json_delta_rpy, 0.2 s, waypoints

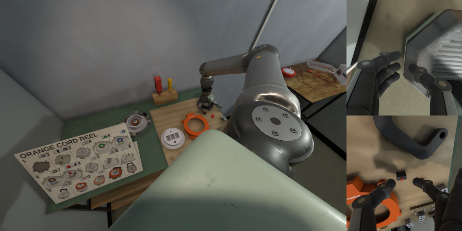R 352 -645 852, -18 -4 -98, -56 -82 14, 31, tips 0 -25 145, 23 97 134, 0 24 147, -23 102 129. L 121 283 435, 1 -1 -100, 1 -100 1, 13, tips 0 17 145, 23 -15 147, 0 -15 147, -23 -15 147. Base. Head -46 52. Camera 106 -56 1538, 43 -44 -79, -72 -70 0

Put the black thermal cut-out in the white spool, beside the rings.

{"right": {"position": {"x": 1.2, "y": 0.9, "z": -8.8}, "grip": 0.24, "thumb": {"thumb_x": 0.0, "thumb_y": 0.1, "thumb_z": 0.1}, "index": {"index_x": 0.0, "index_y": 4.1, "index_z": -3.6}, "middle": {"middle_x": 0.0, "middle_y": -0.3, "middle_z": 0.1}, "ring": {"ring_x": 0.0, "ring_y": -0.4, "ring_z": 0.4}}, "left": {"position": {"x": 0.0, "y": 0.1, "z": 0.0}, "rotation": {"roll": -0.1, "pitch": 0.0, "yaw": 0.0}, "thumb": {"thumb_x": 0.0, "thumb_y": 0.4, "thumb_z": 0.1}, "index": {"index_x": 0.0, "index_y": -0.7, "index_z": 0.0}, "middle": {"middle_x": 0.0, "middle_y": -0.8, "middle_z": 0.0}, "ring": {"ring_x": 0.0, "ring_y": -0.7, "ring_z": 0.0}}, "base": {"forward": 0.2, "left": -0.1, "turn_left": 0.0}}
